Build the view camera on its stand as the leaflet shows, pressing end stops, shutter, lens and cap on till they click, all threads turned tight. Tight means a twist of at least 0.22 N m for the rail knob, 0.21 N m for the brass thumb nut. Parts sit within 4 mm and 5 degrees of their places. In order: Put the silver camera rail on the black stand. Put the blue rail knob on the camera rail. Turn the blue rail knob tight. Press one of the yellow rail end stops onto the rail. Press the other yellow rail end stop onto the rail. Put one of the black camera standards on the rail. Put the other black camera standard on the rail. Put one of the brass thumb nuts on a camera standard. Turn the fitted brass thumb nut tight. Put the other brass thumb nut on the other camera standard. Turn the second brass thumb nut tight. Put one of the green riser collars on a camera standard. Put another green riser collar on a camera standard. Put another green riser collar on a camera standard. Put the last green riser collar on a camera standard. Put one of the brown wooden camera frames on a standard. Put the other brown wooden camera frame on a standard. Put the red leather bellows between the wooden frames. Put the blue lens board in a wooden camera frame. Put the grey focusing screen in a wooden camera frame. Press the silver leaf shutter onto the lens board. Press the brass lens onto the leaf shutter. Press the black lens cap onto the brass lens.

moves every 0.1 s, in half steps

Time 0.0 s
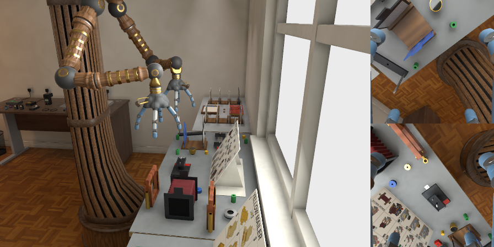C520 R460627585500600500505500600196t500390679i609500679m500609679r391500679e356560580 L483632704500600500495500400195t500610679i610500679m500390679r390500679e435572796

R498498501 L497498503
R497498503
R495500503
R493504504500504500500e499510512 L498500501
R490508506500506500500e496518522
R488512507500506500500e495522528
R485514509498508500500e493524533
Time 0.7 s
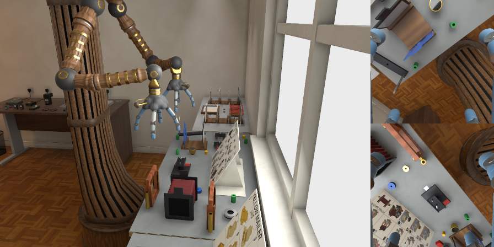C520 R458629586500600501509499600196t500390679i609500679m500609679r391500679e354563584 L483633704500600500495500400195t500610679i610500679m500390679r390500679e435572796

R485516511498512500500e493528542
R485518511500512500500e496532548
R486520513500514502500e498534555
R488518515500516502500e501536562
R490516516498516500500e503536567
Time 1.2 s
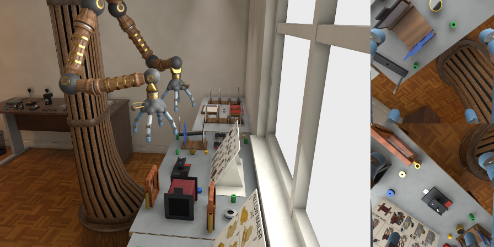C520 R455634589500600501521499598196t500390679i609500679m500609679r391500679e351572599 L483632704500600500495500400195t500610679i610500679m500390679r390500679e435572796

R492514515498516500500e509536570
R498510514498518500500e517536570
R502506515498518500500e525534572
R505502512498518500500e531532572
R510498511498520500500e536528569
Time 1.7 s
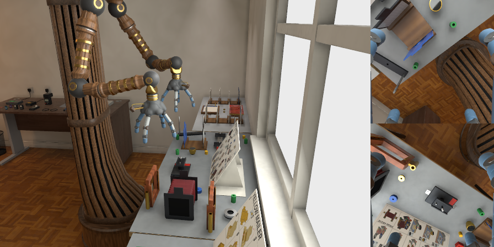C520 R455637592501600500538500593196t500390679i609500679m500609679r391500679e355581618 L482632704500600500495500400195t500610679i610500679m500390679r390500679e435572796

R513496507498520500500e541524564
R515492504498518500500e546522561
R516486500496518499500e549518558
R517484496496518499500e551514552
R518482494496516499500e551510544
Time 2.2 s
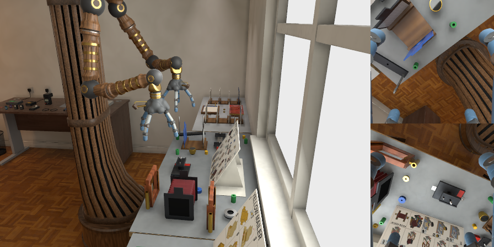C520 R460635592502600498554500584196t500390679i609500679m500609679r391500679e365586634 L483632704500600500495500400195t500610679i610500679m500390679r390500679e435572796

R516482494496514499500e548508537
R514480493498512500500e545506532
R513482491498512500500e541504525
R510484492498510500500e536502522
R508486494498508500500e529502518
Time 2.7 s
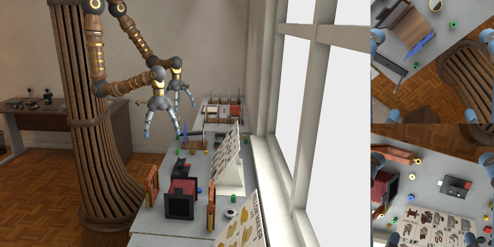C520 R465630589502600496563501577196t500390679i609500679m500609679r391500679e376588642 L483633704500600500495500400195t500610679i610500679m500390679r390500679e435572796

R505488495498506500500e522502512
Re515502508
hold
R498498501
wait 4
R497498503
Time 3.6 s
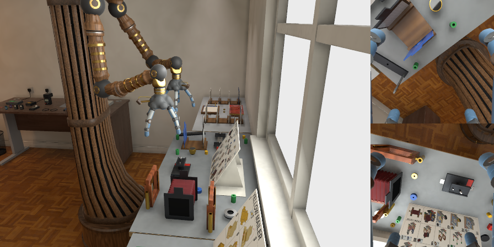C520 R466629588502600496565502576196t500390679i609500679m500609679r391500679e378588643 L483633704500600500495500400195t500610679i610500679m500390679r390500679e435572796

R495496505
hold
hold
hold
hold
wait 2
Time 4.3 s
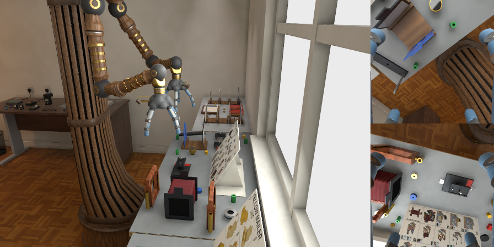C520 R465629588502600496565502576196t500390679i609500679m500609679r391500679e377588643 L483633704500600500495500400195t500610679i610500679m500390679r390500679e435572796

R499498504
R499500506
R499500506
R499500506
R500498506
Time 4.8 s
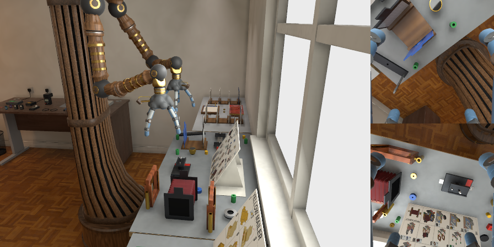C520 R466629589502600496565502576196t500390679i609500679m500609679r391500679e377588643 L483633704500600500495500400195t500610679i610500679m500390679r390500679e435572796

R500500508502498499500
R502500509e512500511
R500500508e513500514
R502498509
R501500511502498500500
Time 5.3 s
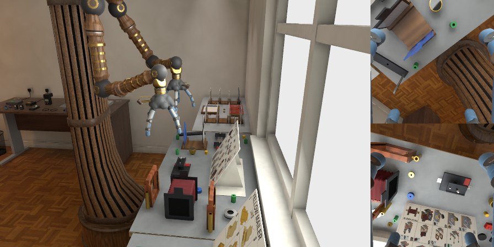C520 R467630591503600497565500576196t500390679i609500679m500609679r391500679e378588644 L483633704500600500495500400195t500610679i610500679m500390679r390500679e435572796

R503500511
R503500511
R503498511
R503498511502498499500
R503500511
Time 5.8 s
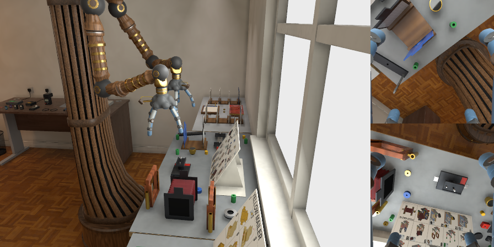C520 R468630594503600499564499577196t500390679i609500679m500609679r391500679e379588644 L483633704500600500495500400195t500610679i610500679m500390679r390500679e435572796

R503500511e514500510
R505498512502498499500
R508496510
R509498513
R507498512502498500500
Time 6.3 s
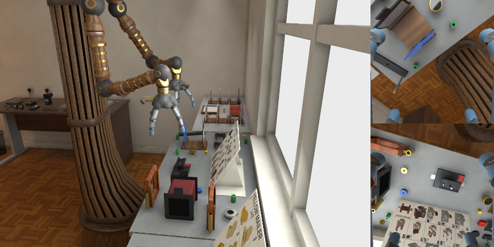C520 R471630597504600500563498578196t500390679i609500679m500609679r391500679e380588646 L483633704500600500495500400195t500610679i610500679m500390679r390500679e435572796

R506496510502498499500
R506496510
R506498510500498498500
R508498510
R508496510502498500500
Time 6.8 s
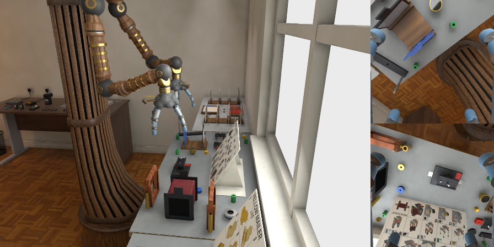C520 R473630599505600502561496579196t500390679i609500679m500609679r391500679e381588646 L482632704500600500495500400195t500610679i610500679m500390679r390500679e435572796

R508494508502496500500
R509496506
R509496506500498498500
R506494508500498498500
R506494508500498498500
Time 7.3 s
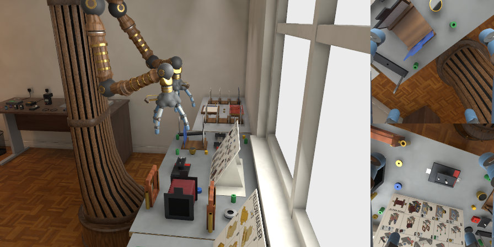C520 R476629600505600503559495580196t500390679i609500679m500609679r391500679e384588647 L483633704500600500495500400195t500610679i610500679m500390679r390500679e435572796

R507496506
R507496504500498500500
R507496504500496500500e510498494
R505494503e506498491
R506494501e505498489
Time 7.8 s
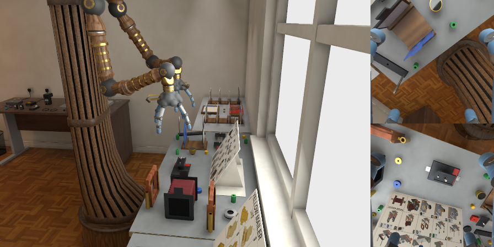C520 R478628601505600503558495581196t500390679i609500679m500609679r391500679e386588647 L483633704500600500495500400195t500610679i610500679m500390679r390500679e435572796

R508494502500496498500e507500487 L498498501
R510494502e508500485
R510494501498496500500
R508494500498494500500
R506494500
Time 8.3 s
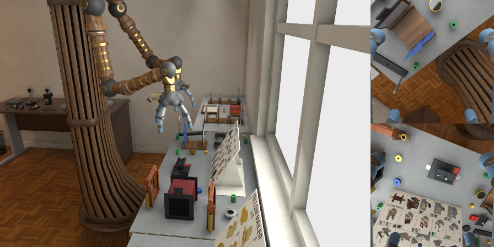C520 R479627601506600503556495582196t500390679i609500679m500609679r391500679e386588646 L483632704500600500495500400195t500610679i610500679m500390679r390500679e435572796

R504496499
R502496499500496502500
R500498498e504498485
R498498500498498500500e500498485
R497500497498498500500
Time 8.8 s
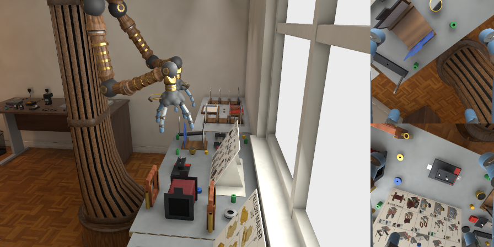C520 R480627600505600502554496584196t500390679i609500679m500609679r391500679e387587643 L483632704500600500495500400195t500610679i610500679m500390679r390500679e435572796

hold
R496500499500498502500
hold
R496500499500498502500e500498485
R496500499e498498485
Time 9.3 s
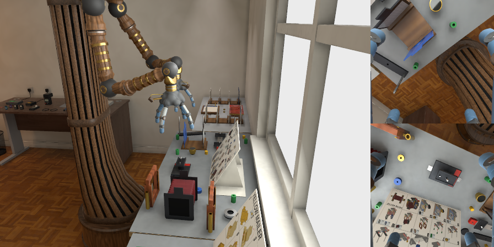C520 R480628599503600501553497585196t500390679i609500679m500609679r391500679e387587642 L483632704500600500495500400195t500610679i610500679m500390679r390500679e435572796

R493500496e497500487
R494500500500498500500e499500489
R494500500498498501500e499500489
R494502500498498501500e499498489
R494502500500498502500
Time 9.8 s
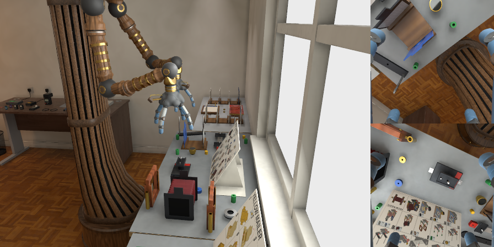C520 R479628599502600500551499586196t500390679i609500679m500609679r391500679e386587640 L483632704500600500495500400195t500610679i610500679m500390679r390500679e435572796

R494502500
hold
R494500500e499500487
R494500500500498502500
R492500500
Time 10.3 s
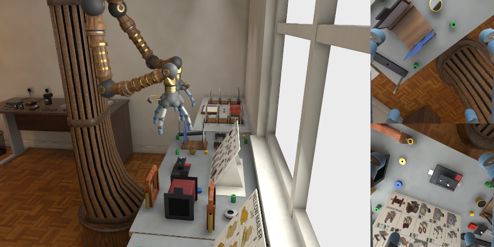C520 R478629598501600500551499586196t500390679i609500679m500609679r391500679e385587639 L483632704500600500495500400195t500610679i610500679m500390679r390500679e435572796

R495500503
R496500501
R496500501e497498487
R495500503
R494500500500500502500
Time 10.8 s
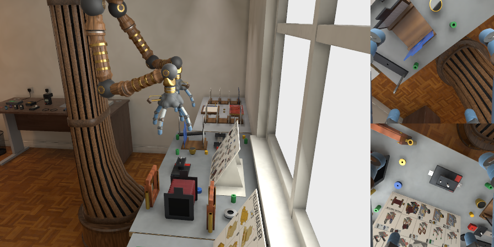C520 R477630598500600500550500586196t500390679i609500679m500609679r391500679e385587639 L483632704500600500495500400195t500610679i610500679m500390679r390500679e435572796

hold
hold
hold
hold
L497498503500510500500
L498498501500520500500
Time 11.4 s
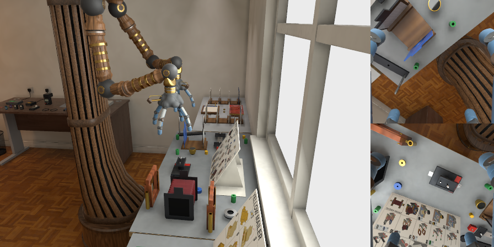C520 R477630598500600500550500586196t500390679i609500679m500609679r391500679e385587639 L483632704500600500489500401195t500610679i610500679m500390679r390500679e435572796

L498498501500526500500
L497498503500532500500
L497496503498534500500e527478515
L500496502498534500500
L500496502500534500500
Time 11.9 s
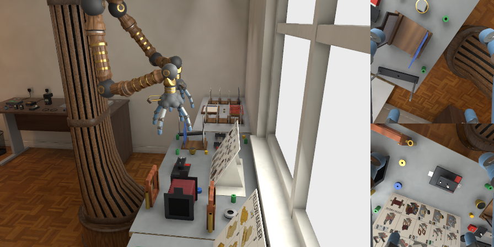C520 R477630598500600500550500586196t500390679i609500679m500609679r391500679e385587639 L483632704500600500460500409195t500610679i610500679m500390679r390500679e441567799

L498498501500534500500
L496498501500534502500
L498496501500534500500e529476509
L498496501500536500500
L500496502498536500500
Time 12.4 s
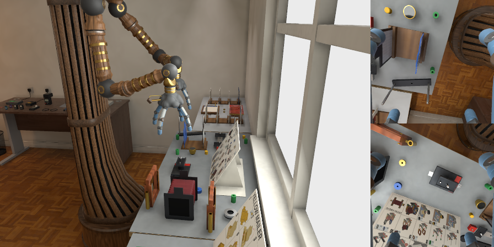C520 R477630598500600500550500586196t500390679i609500679m500609679r391500679e385587639 L483632704500600500431500428195t500610679i610500679m500390679r390500679e448562802

L500496502498534501500
L497496503500534500500e527476507
L497496503500534500500
L498496501500534500500
L498498501500534500500
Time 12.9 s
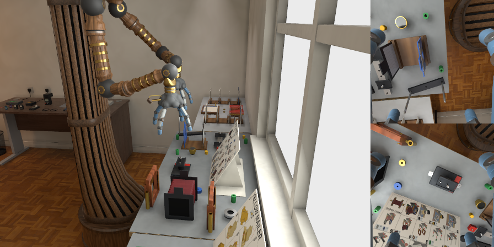C520 R477630598500600500550500586196t500390679i609500679m500609679r391500679e385587639 L483631704500600500411500454195t500610679i610500679m500390679r390500679e454556804

L498498501500534500500
L500496502500534500500e524474504
L498496501500532502500
L498498501500524502500
L498498501500518500500
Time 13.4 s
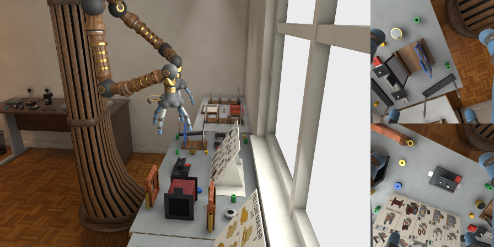C520 R477630598500600500550500586196t500390679i609500679m500609679r391500679e385587639 L483631704500600500402500481195t500610679i610500679m500390679r390500679e459550805

hold
hold
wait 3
L497498503
hold
hold
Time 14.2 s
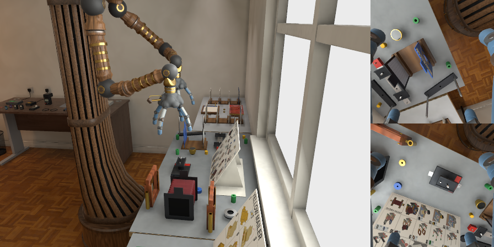C520 R477630598500600500550500586196t500390679i609500679m500609679r391500679e385587639 L482630704500600500401500483195t500610679i610500679m500390679r390500679e459550805

hold
B501497499
B505489497
L498500500500502500500 B510478493
B514466490
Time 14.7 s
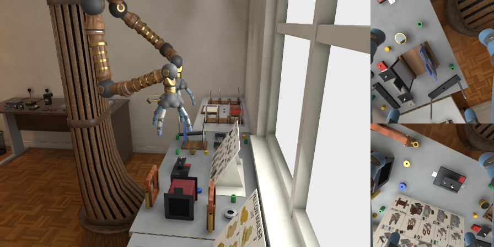C520 R477629591500600499552501586196t500390679i609500679m500609679r391500679e386587634 L484630697500600499401500486195t500610679i610500679m500390679r390500679e462550799

B518457487
B521450485
R497502495 B522447484
B522447485
L494496507 B521450485
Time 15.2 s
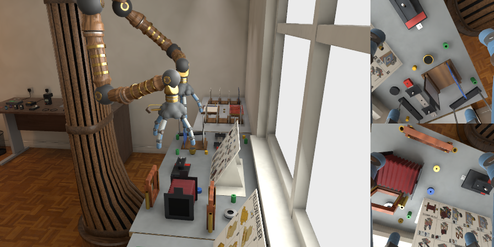C520 R481630554500600501556500583196t500390679i609500679m500609679r391500679e391587605 L493631659500600500400500491195t500610679i610500679m500390679r390500679e476550766

B519455486
B516463489
B511473492
B506484495
hold
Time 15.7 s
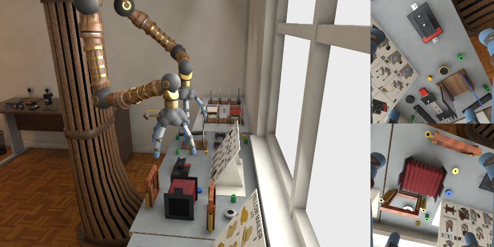C520 R481630534500600501559500581196t500390679i609500679m500609679r391500679e393587586 L497631639500600501400500495195t500610679i610500679m500390679r390500679e484550744

hold
hold
hold
hold
hold
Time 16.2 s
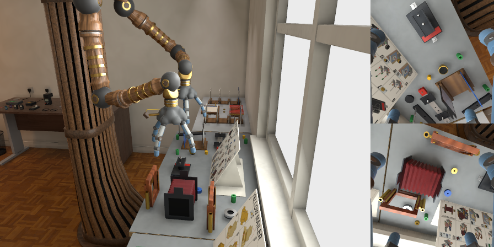C520 R481630536500600500559500581196t500390679i609500679m500609679r391500679e393587585 L497630641500600500400500494195t500610679i610500679m500390679r390500679e484550743

hold
hold
hold
hold
hold
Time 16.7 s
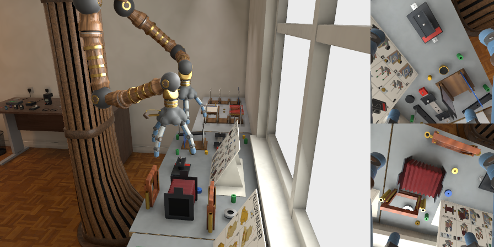C520 R480630535500600500559500581196t500390679i609500679m500609679r391500679e393587585 L497630640500600500400500494195t500610679i610500679m500390679r390500679e484550743

hold
hold
hold
hold
Re500506485 Le502504499
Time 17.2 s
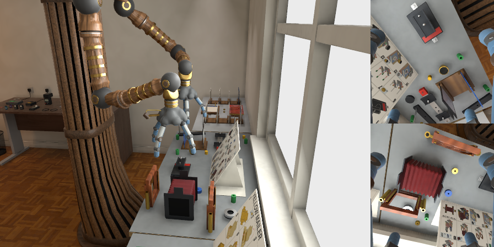C520 R481630535500600500559500581196t500390679i609500679m500609679r391500679e393587585 L497630640500600500400500494195t500610679i610500679m500390679r390500679e484550743

hold
hold
Re502506486 Le504504499
R498498501 L498498501
Re500510484 Le504510499
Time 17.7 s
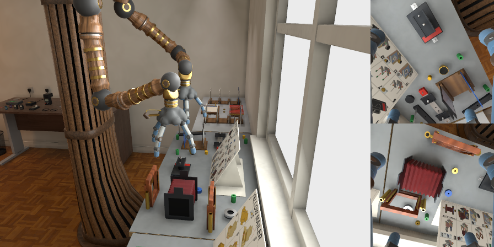C520 R481629535500600500559500581196t500390679i609500679m500609679r391500679e393589584 L497630640500600500400500494195t500610679i610500679m500390679r390500679e485551743

hold
Re500512484 Le504510499
hold
R500498502e498512475 Le504510499
Re492510461 Le504510499
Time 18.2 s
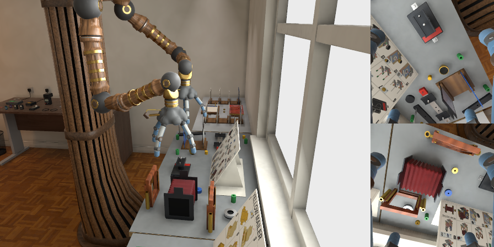C520 R481630535500600500559500581196t500390679i609500679m500609679r391500679e393592581 L497630640500600500400500494195t500610679i610500679m500390679r390500679e486553743

Re485510453 Le504512499
R498496500e482504442 Le506510500
R500496500500500498500e476500424 Le507510498
R496498501e470494416 Le507510498
R491500502502500500500e477496430 Le505512497
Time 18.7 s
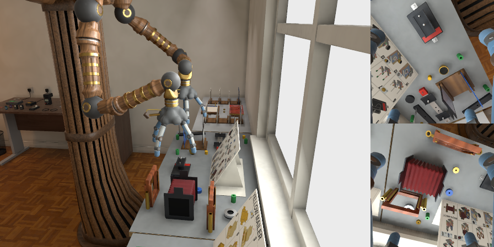C520 R481629535500600499559501581196t500390679i609500679m500609679r391500679e387593566 L497630640500600500400500494195t500610679i610500679m500390679r390500679e487557744

Re491500448 Le504512499
Re498504460 Le507514498
R499498504e498504458 Le507514498
Re495502453 Le507514498
Re494500451 Le507514498
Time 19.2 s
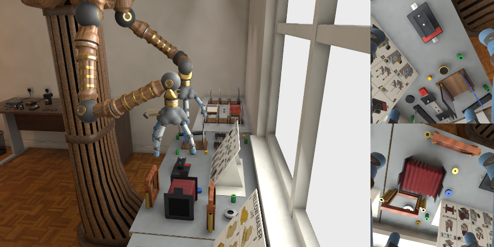C520 R481630535500600500559500581196t500390679i609500679m500609679r391500679e384594554 L497630640500600500400500494195t500610679i610500679m500390679r390500679e488561744

Re497500454 Le507514498
Re499500456 Le507514498
Re500502459 Le507516498
Re502502459 Le507516498
Re502502461 Le509516498
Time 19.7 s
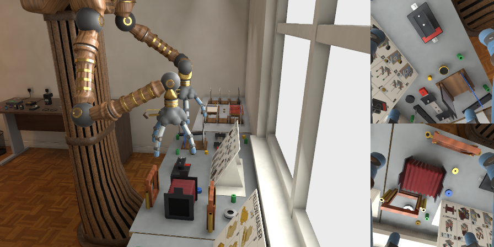C520 R481630535500600500559500581196t500390679i609500679m500609679r391500679e383595543 L497630640500600500400500494195t500610679i610500679m500390679r390500679e490565744

Re504502462 Le509516498
Re504502462 Le507516496
Re505500464 Le507516496
Re505502466 Le507516496
Re507502467 Le509516496
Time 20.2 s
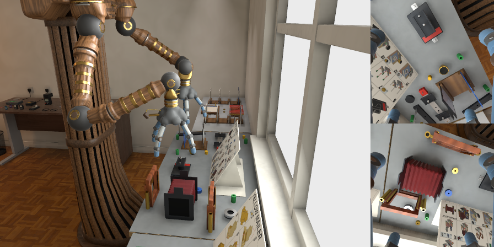C520 R481630535500600500559500581196t500390679i609500679m500609679r391500679e383595533 L497630640500600500400500494195t500610679i610500679m500390679r390500679e492570744

Re507502467 Le509516496
Re508502469 Le507516496
Re508502469 Le507518496
Re508502469 Le510518494
Re509502471 Le510518494
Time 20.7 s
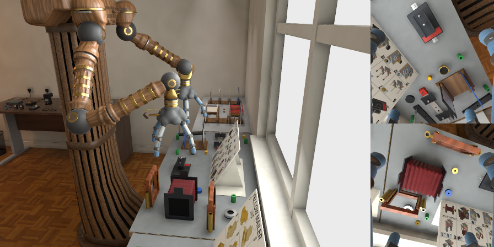C520 R481630535500600500559500581196t500390679i609500679m500609679r391500679e384596525 L497630640500600500400500494195t500610679i610500679m500390679r390500679e494574743

Re509502471 Le510516494
Re509502473 Le510516494
Re509502473 Le508516494
Re508502475 Le508516494
Re510502476 Le508516494
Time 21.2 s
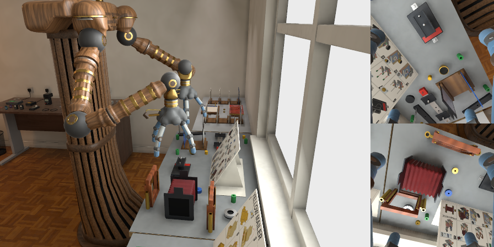C520 R481630535500600500559500581196t500390679i609500679m500609679r391500679e385597518 L497630640500600500400500495195t500610679i610500679m500390679r390500679e496579742

Re510502476 Le508516494
Re510502478 Le508516494
Re510502478 Le508516494
Re509502480 Le510516494
Re511502480 Le510514494
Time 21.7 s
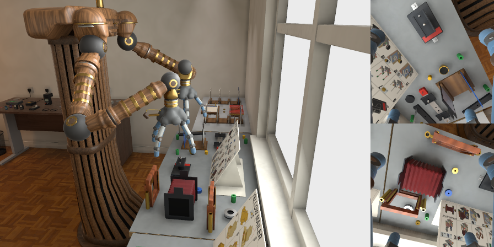C520 R480630535500600500559500581196t500390679i609500679m500609679r391500679e387598512 L497630640500600500400500494195t500610679i610500679m500390679r390500679e498584741

Re511502480 Le508514494
Re511502482 Le508516494
Re511502482 Le508514494
Re510502484 Le508514494
Re510502484 Le508514494
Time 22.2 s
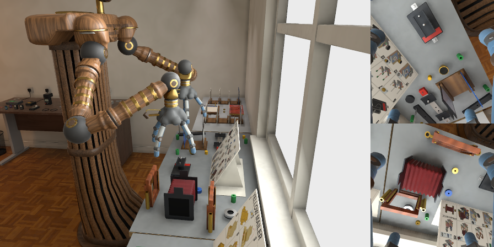C520 R481630535500600500559500581196t500390679i609500679m500609679r391500679e388598507 L497630640500600500400500494195t500610679i610500679m500390679r390500679e500588740

Re510502484 Le508514494
Re510502486 Le508514494
Re509502488 Le508512494
Re509502488 Le508512494
R497500503e509502488 Le508512494
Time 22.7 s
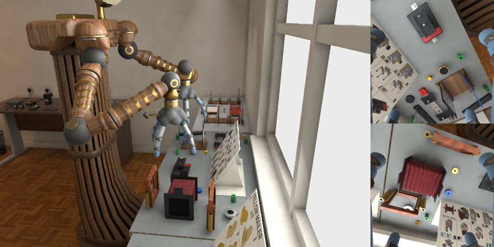C520 R480630535500600500559500581196t500390679i609500679m500609679r391500679e390599503 L497630640500600500400500495195t500610679i610500679m500390679r390500679e502592739

Re509502488 Le508512494
Re509502488 Le508510494
Re509502490 Le506510493
Re508502492 Le505510495
Re508502492 Le505510495
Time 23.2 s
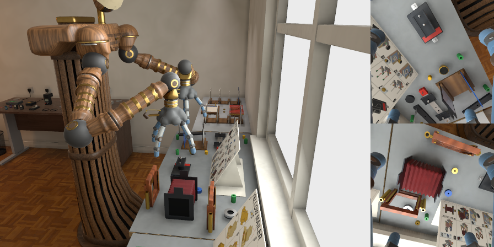C520 R480630535500600500559500581196t500390679i609500679m500609679r391500679e391600500 L497630640500600500400500494195t500610679i610500679m500390679r390500679e503595738

Re508502492 Le506510493
Re510502492 Le506510493
Re508502492 Le505508495
Re508502492 Le505508495
hold
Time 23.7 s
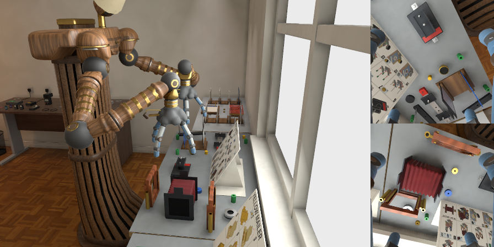C520 R480630535500600500559500581196t500390679i609500679m500609679r391500679e392600498 L497630640500600500400500494195t500610679i610500679m500390679r390500679e505597737

Re508502494 Le503506495
Re508502494 Le505508495
hold
Re507500496 Le503504497
hold
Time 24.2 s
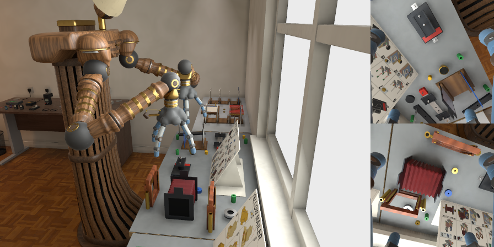C520 R480630535500600500559500581196t500390679i609500679m500609679r391500679e393601496 L497630640500600500400500494195t500610679i610500679m500390679r390500679e506599736

Re507502496 Le503508497
hold
Re507502496 Le503506497
hold
Re505502497 Le503504497
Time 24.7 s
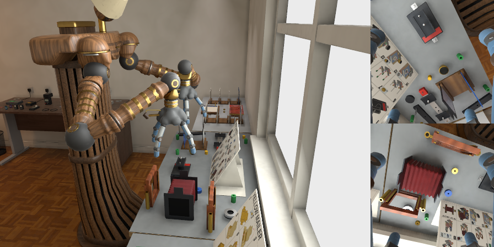C520 R480630535500600500559500581196t500390679i609500679m500609679r391500679e394601495 L497630640500600500400500494195t500610679i610500679m500390679r390500679e507600735

L498500501
hold
Re504500499 Le500502498
hold
hold
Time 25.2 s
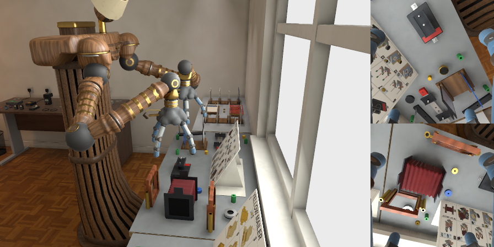C520 R480630535500600500559500581196t500390679i609500679m500609679r391500679e394601495 L497630640500600500400500494195t500610679i610500679m500390679r390500679e507601735

hold
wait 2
R490500483e482480489 L502500509500506500500t500495500i495500500m500505500r505500500e504492509
R479500460e456452478 L508502517500510500500t500489500i489500500m500511500r511500500e507478522
R470498441e431424472 L518506527500514500500t500489500i488500500m500512500r512500500e505466538
R465496429t500503500i498500500m500497500r502500500e420400473 L525510538500518500500t500491500i489500500m500511500r511500500e502456558
